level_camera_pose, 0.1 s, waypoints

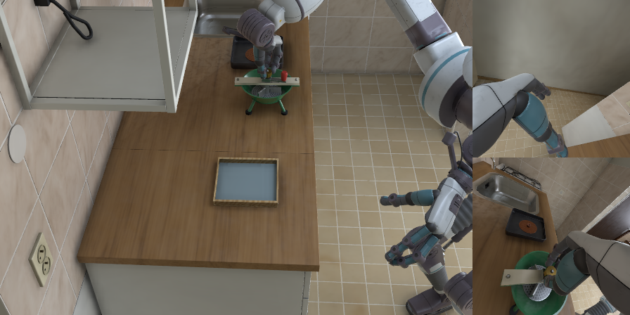R 69 1086 1574, -1 100 0, 50 0 86, 19, tips 22 37 153, 34 76 154, 8 77 154. L 312 997 833, -80 59 14, 5 -17 98, 119, tips 21 14 152, 30 -130 154, 6 -130 154. Base. Camera 1216, -2 68 73, 100 3 0
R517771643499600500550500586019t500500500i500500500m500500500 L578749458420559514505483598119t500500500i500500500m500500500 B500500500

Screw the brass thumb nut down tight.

R517771644499600501585500553004t501531489i497484494m500485494
